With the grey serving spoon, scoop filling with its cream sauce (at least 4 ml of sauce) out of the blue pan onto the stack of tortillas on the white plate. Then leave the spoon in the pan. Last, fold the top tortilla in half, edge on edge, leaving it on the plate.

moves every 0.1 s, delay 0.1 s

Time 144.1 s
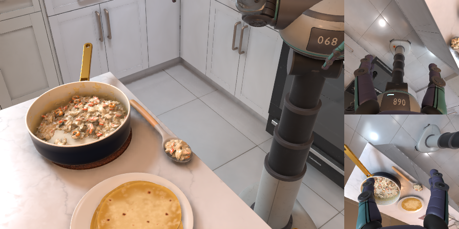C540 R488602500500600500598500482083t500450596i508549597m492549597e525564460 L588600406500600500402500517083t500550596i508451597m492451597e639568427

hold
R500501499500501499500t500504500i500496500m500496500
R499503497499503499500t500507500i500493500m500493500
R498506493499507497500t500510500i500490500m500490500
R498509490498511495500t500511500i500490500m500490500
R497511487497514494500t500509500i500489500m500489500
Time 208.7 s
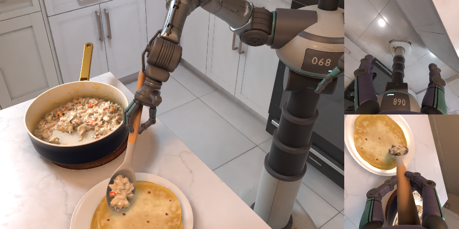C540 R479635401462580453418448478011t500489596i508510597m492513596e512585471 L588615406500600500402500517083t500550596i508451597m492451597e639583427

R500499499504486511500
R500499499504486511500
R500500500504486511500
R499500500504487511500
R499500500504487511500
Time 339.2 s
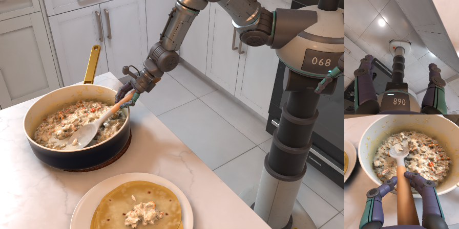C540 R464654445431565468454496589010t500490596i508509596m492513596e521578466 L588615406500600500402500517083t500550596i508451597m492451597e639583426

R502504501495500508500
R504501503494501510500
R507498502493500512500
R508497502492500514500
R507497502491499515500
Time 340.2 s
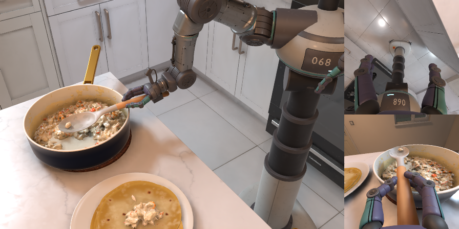C540 R469652444414520453452500588010t500490596i508509596m492513596e514589461 L588615406500600500402500517083t500550596i508451597m492451597e639583426

R515492485500492500500
R522489478501489499500
R530490474504489497500
R535491472506490494500
R536492472507491493500
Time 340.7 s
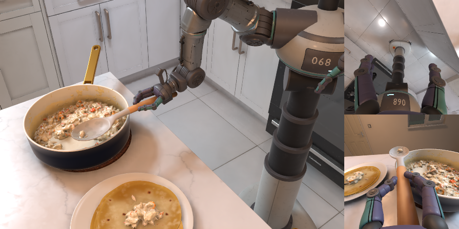C540 R479648435423520440438499579010t500490596i508509596m492513596e520584459 L588615406500600500402500517083t500550596i508451597m492451597e639583426

R535492474508492492500e533479496
R528492477510493490500
R520491480511495490500
R511489483512497490500
R504488485513498490500
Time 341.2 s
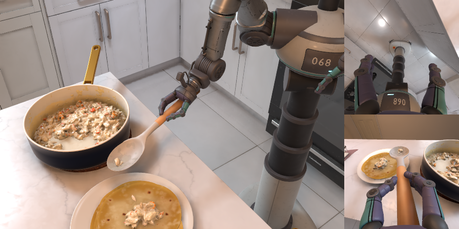C540 R496644421437542435428498569010t500490596i508509596m492513596e536573459 L588615406500600500402500517083t500550596i508451597m492451597e639583426

R500487487513499489500
R499487488513499489500t500524486m500475485
R497488488514499489500
R495490487514499489500
R493491485513499489500
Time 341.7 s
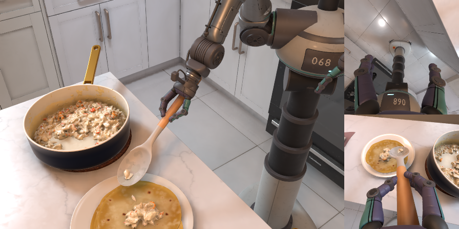C540 R496637413449569448425495566010t500490596i508509596m492513596e544567463 L588615406500600500402500517083t500550596i508451597m492451597e639583426

R491492485513500490500
R489492485513500490500
R488492484513500490500
R487493483513500490500
R488493484513500490500
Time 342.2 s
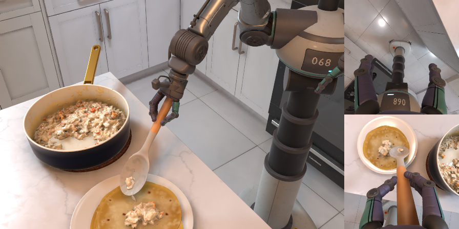C540 R491633405465588467423493564010t500490596i508509596m492513596e540572457 L588615406500600500402500517083t500550596i508451597m492451597e639583426

R489493485512500491500
R490493486510500492500
R493494490507500494500
R496496494504500497500
R498497498502500499500
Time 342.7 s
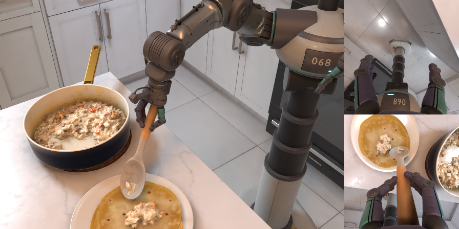C540 R486631398480597486422493563010t500490596i508509596m492513596e530588447 L588615406500600500402500517083t500550596i508451597m492451597e639583426

hold
hold
hold
hold
hold
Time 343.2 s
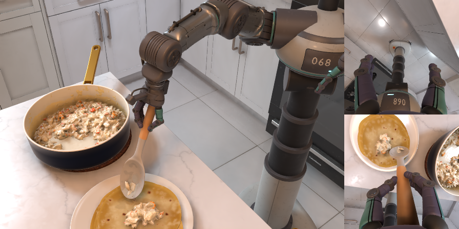C540 R485630397481597488422492563010t500490596i508509596m492513596e528591446 L588615406500600500402500517083t500550596i508451597m492451597e639583426

hold
hold
hold
hold
hold
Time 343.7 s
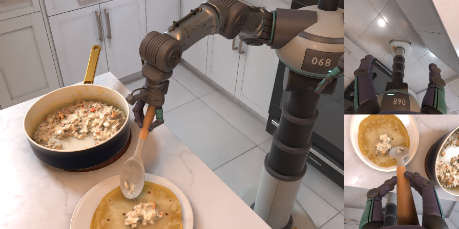C540 R485630397481597488422492563010t500490596i508509596m492513596e529591446 L588615406500600500402500517083t500550596i508451597m492451597e639583426

hold
hold
hold
hold
hold
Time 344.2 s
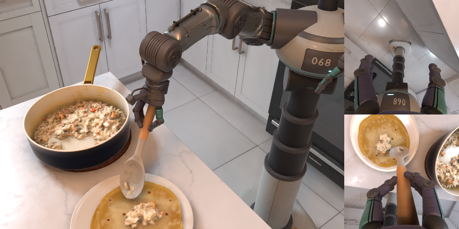C540 R485630397481597488422492563010t500490596i508509596m492513596e529591446 L588615406500600500402500517083t500550596i508451597m492451597e639583426

hold
hold
hold
hold
hold
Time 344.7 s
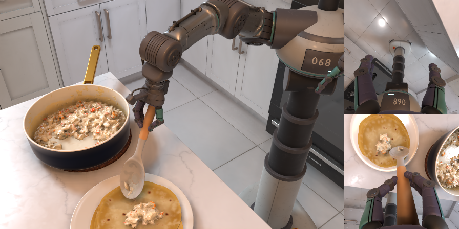C540 R485630397481597488422492563010t500490596i508509596m492513596e529591446 L588615406500600500402500517083t500550596i508451597m492451597e639583426

hold
hold
hold
hold
hold
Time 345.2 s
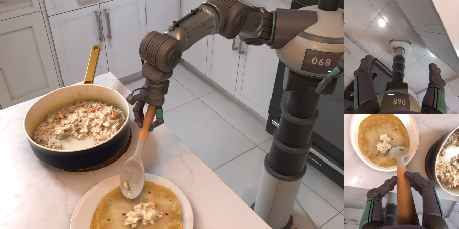C540 R485630397481597488422492563010t500490596i508509596m492513596e529591446 L588615406500600500402500517083t500550596i508451597m492451597e639583426

hold
hold
hold
hold
hold
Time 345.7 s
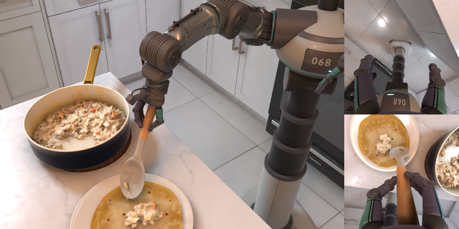C540 R485630397481597488422492563010t500490596i508509596m492513596e529591446 L588615406500600500402500517083t500550596i508451597m492451597e639583426

hold
hold
hold
hold
hold
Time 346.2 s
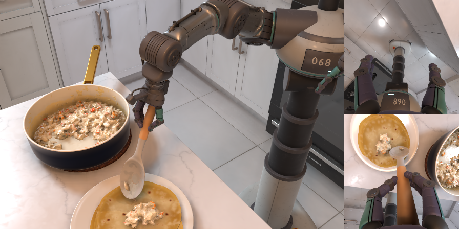C540 R485630397481597488422492563010t500490596i508509596m492513596e529591446 L588615406500600500402500517083t500550596i508451597m492451597e639583426

hold
hold
hold
hold
hold
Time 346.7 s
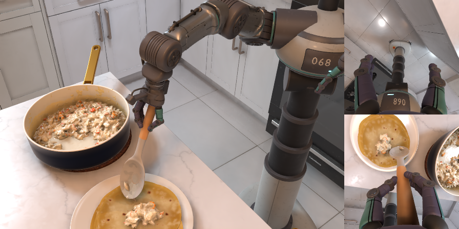C540 R485630397481597488422492563010t500490596i508509596m492513596e529591446 L588615406500600500402500517083t500550596i508451597m492451597e639583426

hold
hold
hold
hold
hold
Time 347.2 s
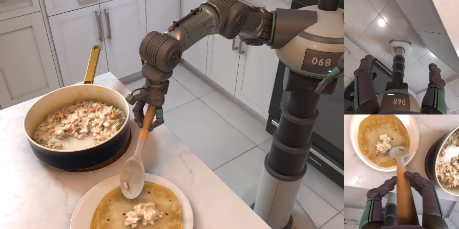C540 R485630397481597488422492563010t500490596i508509596m492513596e529591446 L588615406500600500402500517083t500550596i508451597m492451597e639583426

hold
hold
hold
hold
hold
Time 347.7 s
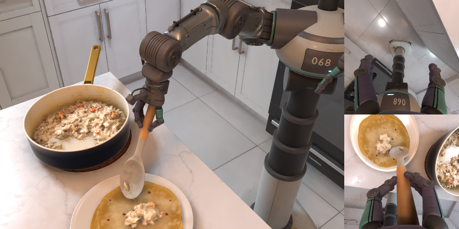C540 R485630397481597488422492563010t500490596i508509596m492513596e529591446 L588615406500600500402500517083t500550596i508451597m492451597e639583426

hold
hold
hold
hold
hold
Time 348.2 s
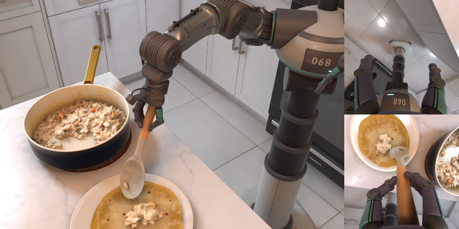C540 R485630397481597488422492563010t500490596i508509596m492513596e529591446 L588615406500600500402500517083t500550596i508451597m492451597e639583426

hold
hold
Rt500524485m500476486
hold
hold
